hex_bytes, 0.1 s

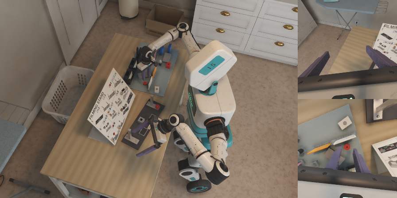R 7 1674 1322, 0 100 -1, -71 -1 -70, 40. L -39 1391 666, -74 66 -15, -19 0 98, 128. Base. Camera 1780, 1 83 56, 100 -2 0

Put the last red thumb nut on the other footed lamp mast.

7EE7FE8B0802805815B0E800800800800800800000800800800
